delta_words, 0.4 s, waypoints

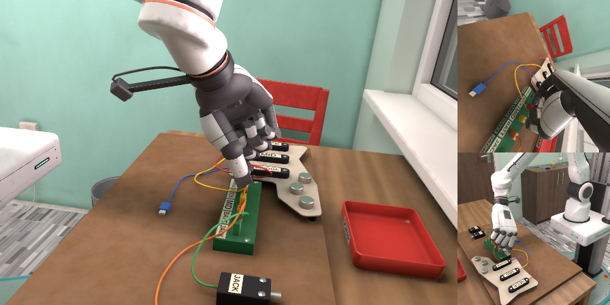R 50 286 539, 41 88 -23, 14 18 97, 0, tips 24 51 155, 26 79 156, 9 64 89, -14 60 79, -31 60 72. Base. Camera 1106, 2 40 92, 100 -6 0

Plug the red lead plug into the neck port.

R down 4 open 1t501509496i501492496m500500500r500500500l501500501 B500500500
